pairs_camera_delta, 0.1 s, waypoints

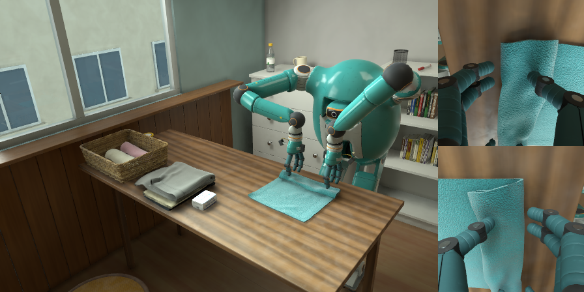R 333 109 1590, 1 93 36, 67 -27 69, 43, tips 0 -30 145, 12 29 147, -12 29 147. L 467 151 1475, 3 93 37, -66 29 -69, 43, tips 0 31 146, 12 -30 147, -12 -30 147. Base. Camera 1557, -6 -91 -40

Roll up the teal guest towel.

R: position x=+2 y=+19 z=+10 rotation rx=+0.1 ry=+0.0 rz=-0.1 grip=+1 thumb thumb_x=+0 thumb_y=+0 thumb_z=+0 index index_x=+0 index_y=+0 index_z=+0 middle middle_x=+0 middle_y=+1 middle_z=+0 | L: position x=+2 y=+19 z=+8 rotation rx=+0.0 ry=+0.0 rz=+0.0 grip=+1 thumb thumb_x=+0 thumb_y=+0 thumb_z=+0 index index_x=+0 index_y=+0 index_z=-1 middle middle_x=+0 middle_y=+1 middle_z=+0 | base forward=+0 left=+0 turn_left=+0.0
